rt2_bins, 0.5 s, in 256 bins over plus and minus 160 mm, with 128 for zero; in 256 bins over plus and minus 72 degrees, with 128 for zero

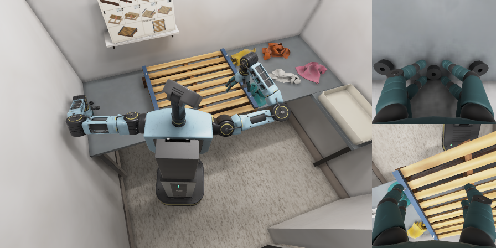R 362 -349 316, 0 0 -100, 0 100 0, 112, tips 19 -66 131, 19 66 131, -19 66 131, -19 -66 131. L 286 655 18, -4 11 -99, -95 -33 0, 28, tips 18 22 131, 19 -22 131, -19 -22 131, -19 22 131. Base. Camera -395 -27 1245, 47 -1 -88, 2 -100 2

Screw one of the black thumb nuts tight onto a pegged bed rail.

0 128 128 128 128 128 128 0 128 128 128 128 128 128 128 128 128 128 128 128 128 128 128 128 128 128 235 128 120 128 128 136 128 128 134 128 128 122 128 128 128 128
